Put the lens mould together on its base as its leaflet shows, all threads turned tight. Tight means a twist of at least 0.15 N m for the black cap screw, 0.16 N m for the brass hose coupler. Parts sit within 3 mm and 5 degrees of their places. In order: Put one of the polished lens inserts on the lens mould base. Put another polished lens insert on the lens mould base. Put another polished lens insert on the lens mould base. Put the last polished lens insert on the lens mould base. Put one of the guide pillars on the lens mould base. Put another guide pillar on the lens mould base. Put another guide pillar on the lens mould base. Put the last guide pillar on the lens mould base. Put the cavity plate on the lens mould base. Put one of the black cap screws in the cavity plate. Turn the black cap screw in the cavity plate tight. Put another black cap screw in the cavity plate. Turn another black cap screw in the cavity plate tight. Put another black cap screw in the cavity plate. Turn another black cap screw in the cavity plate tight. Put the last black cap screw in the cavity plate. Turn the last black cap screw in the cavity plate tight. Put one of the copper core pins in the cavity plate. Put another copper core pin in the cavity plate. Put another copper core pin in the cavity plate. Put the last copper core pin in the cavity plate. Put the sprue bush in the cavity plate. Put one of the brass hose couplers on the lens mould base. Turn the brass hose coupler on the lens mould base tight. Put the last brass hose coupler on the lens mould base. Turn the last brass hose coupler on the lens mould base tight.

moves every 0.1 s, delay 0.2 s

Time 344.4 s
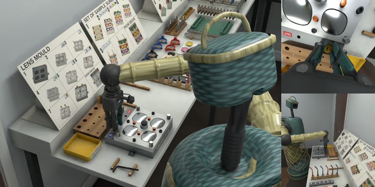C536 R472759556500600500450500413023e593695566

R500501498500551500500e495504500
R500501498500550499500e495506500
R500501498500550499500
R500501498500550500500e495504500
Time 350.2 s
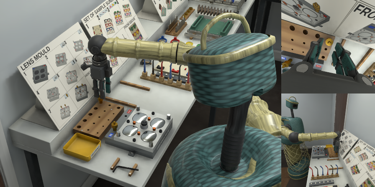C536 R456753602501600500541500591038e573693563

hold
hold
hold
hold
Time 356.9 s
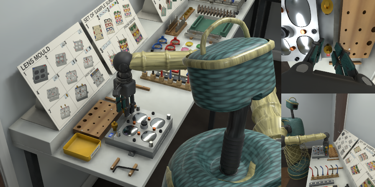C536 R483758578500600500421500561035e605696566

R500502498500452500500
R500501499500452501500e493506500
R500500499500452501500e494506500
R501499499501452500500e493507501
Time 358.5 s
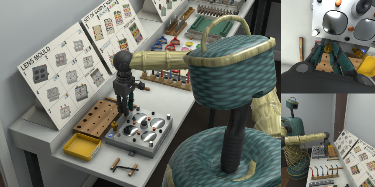C536 R483758578500600500449500414023e605697566

R500501499500549500500e492505501
R500501499500550500500
R500501499500550500500e492503500
R500501499500551500500e492507501
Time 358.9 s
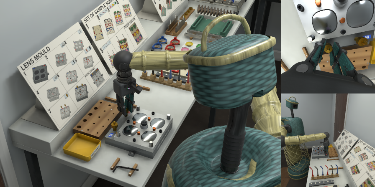C536 R483758578500600500415500448023e605697566

R500501499500551500500
R500501499500550500500e492503500
R500501499500550500500e492507501
R500501499500550500500e492506500
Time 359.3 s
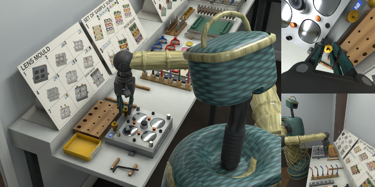C536 R483758578500600500402500521023e605696566

R500501499500551500500e491503501
R500501499500551500500
R500501499500550500500e491502500
R500501499500550500500e491506501
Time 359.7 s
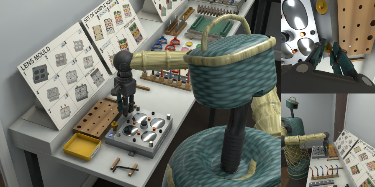C536 R483758578500600500443500582023e605697566

R500501499500550500500e491506500
R500501499500551500500e491503501
R500501499500551500500
R500501499500550500500e491503500
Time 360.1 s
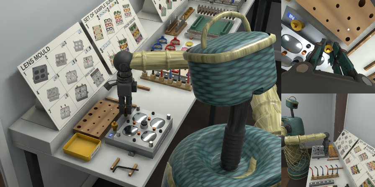C536 R483758578500600500514500599023e605696566

R500501499500550500500
R500501499499551500500e492506501
R500501499500551500500e492505500
R500501499500550500500e492505501
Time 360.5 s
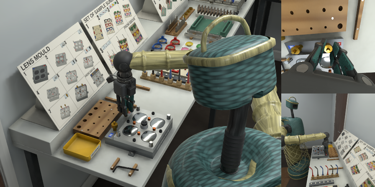C536 R483758578500600500578500562023e605695566

R500501499500550500500
R500501499500551500500e492503500
R500501499500551500500
R500501499500550500500e492506501
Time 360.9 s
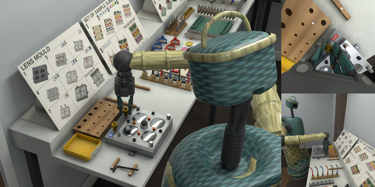C536 R483758578500600500600500492023e605694566

R500502499500549500500
R500501499500536500500e492505500
R500501499500516500500
hold
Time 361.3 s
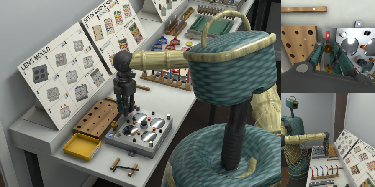C536 R483758578500600500568500426023e605694566

hold
R500501499500499500512
hold
hold
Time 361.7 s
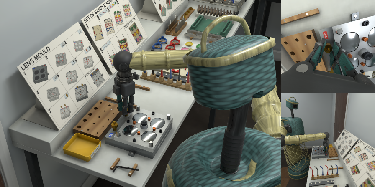C536 R483758578500600500556500417023e604695566

hold
R500500499500494500500
R500500499500475500500e494506500
R500500499500457500500
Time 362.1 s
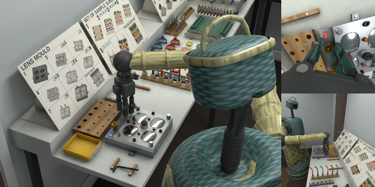C536 R483758578500600500557500418035e604695566

R501500499500450500500e493507501
R500498499500449500500e493507501
R500501498500449500500e492508501
R500502498500449500500
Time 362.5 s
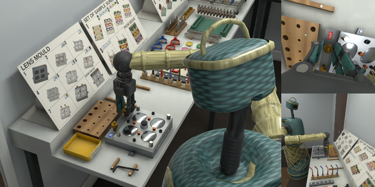C536 R483758578500600500591500458035e604695566

R500500499500449501500e493504500
R500501498500449500500e494508500
R500499499500449500500e493507500
R500498500501449500500e492505501
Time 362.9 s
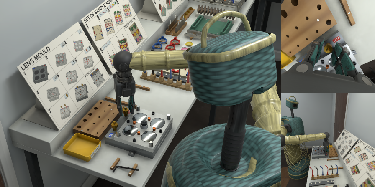C536 R483758578500600500595500533035e605695566

R501501499501449500500
R500500499500449500500e492505500
R500502498500449500500
R500500499500449500500e492507501
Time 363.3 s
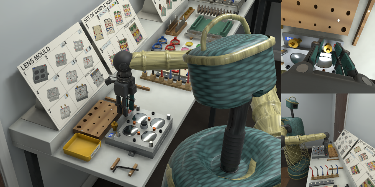C536 R483758578500600500546500589035e605696566

R500498499500449500500e491507501
R500501498500449500500
R500503499500449500500e494506500
R500500499500449500500e494506500
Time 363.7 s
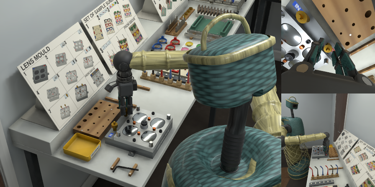C536 R483758578500600500471500596035e605697566

R501499499500449500500e493508501
R500497499500449501500
R500502498500449500500e493505500
R500503499501449500500e492509501
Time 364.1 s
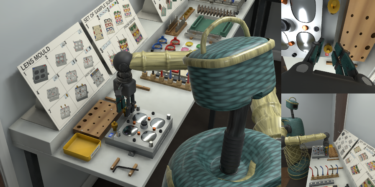C536 R483758578500600500413500549035e605697566

R500500500500449500500e492508500
R500498499500449500500
R500501497500449500500
R500498499500449501500
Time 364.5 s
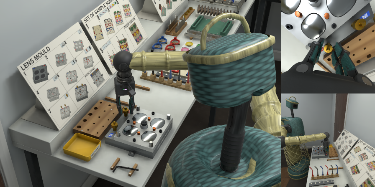C536 R483758579500600500403500475035e605697566

R501500499500452500500
R501501499500469500500e493516501
R499500499500488500500
R500502499
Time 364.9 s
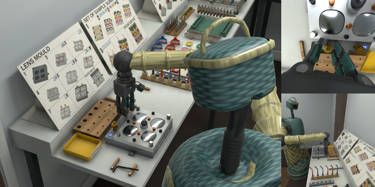C536 R483758578500600500446500416035e605694566

R500500499500500500465
hold
hold
hold
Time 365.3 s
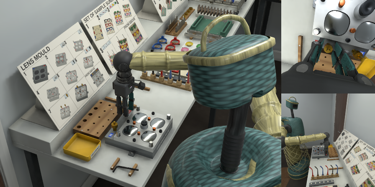C536 R483758578500600500455500411030e604698566

R500501499501503500500
R500501499501519500500e494503500
R500501499500538500500e493505501
R500501499500548500500e492505500
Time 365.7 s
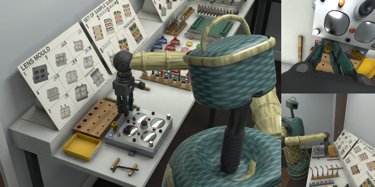C536 R483758578500600500454500411023e605698566

R500501498500551500500e492503501
R500501498500551500500e492506500
R500501498500550500500e492503501
R500501498500550500500e492505500
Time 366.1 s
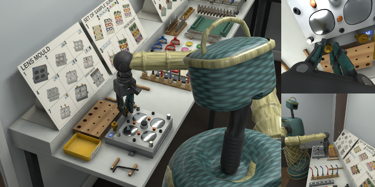C536 R483758578500600500410500457023e605698566

R500501498500551500500e492503501
R500501498500551500500e492505500
R500501499500550500500e492503501
R500501499500550500500e492506500
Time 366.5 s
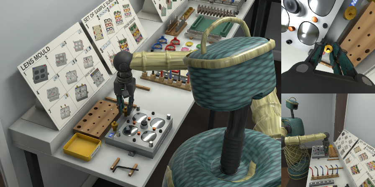C536 R483758578500600500405499531023e605698566

R499501499499551500500
R500501499500551500500e492505501
R499501499500550500500
R499501499500550500500e492504500
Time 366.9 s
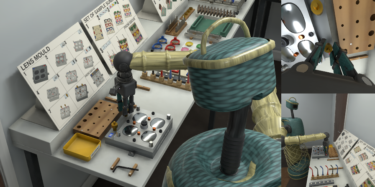C536 R483758578500600500452500588023e605697566

R499501499500550500500e492507501
R500501499500551500500
R500501499500551500500e492502500
R499501499500550500500e492507501
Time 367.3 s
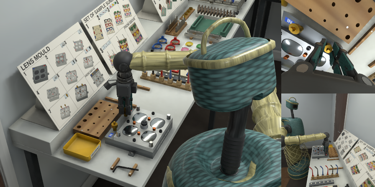C536 R483758578500600500524500597023e605697566

R499501499500550500500e492506500
R500501499500551500500e492502501
R500501499500551500500e493505500
R500501499500550500500e493503501
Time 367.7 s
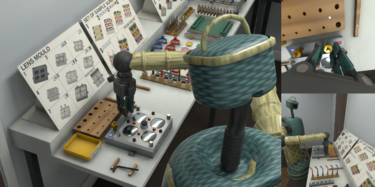C536 R483758578500600500584500554023e604696566

R500501499500550500500e492505500
R500501499500551500500e492502501
R500501499500551500500e492504500
R500501499500550500500e492503501
